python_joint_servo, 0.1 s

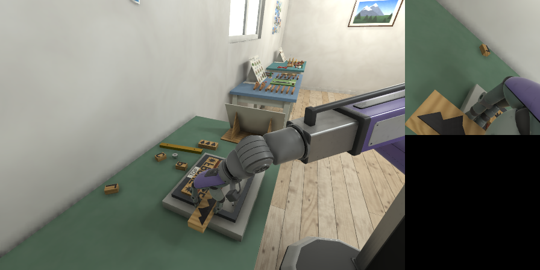R joints -20 80 94 -28 -54 51, 691 170 97, -1 0 -100, 94 -33 0, 40, tips 15 17 122, 23 72 123, 6 72 123, -8 28 64, -17 30 57. Torso joints 714. Base. Camera 648 552 536, 12 -87 -48, -99 -13 -1
arm.servo_j([-0.351, 1.404, 0.094, -0.495, -0.946, 0.889])
arm.gripper.move(0.040)
arm.move_thumb(0.015, 0.017, 0.122)
arm.move_index(0.023, 0.072, 0.123)
arm.move_middle(0.006, 0.072, 0.123)
arm.move_ring(-0.008, 0.028, 0.064)
arm.move_little(-0.017, 0.030, 0.057)
torso.move(0.714)
base.move(0.000, 0.000, 0.000)

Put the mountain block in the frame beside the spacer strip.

arm.servo_j([-0.351, 1.405, 0.094, -0.495, -0.947, 0.888])
arm.gripper.move(0.025)
arm.move_thumb(0.016, 0.037, 0.118)
arm.move_index(0.022, 0.063, 0.122)
arm.move_middle(0.006, 0.061, 0.120)
arm.move_ring(-0.008, 0.028, 0.063)
arm.move_little(-0.016, 0.031, 0.058)
base.move(-0.020, -0.038, 0.001)
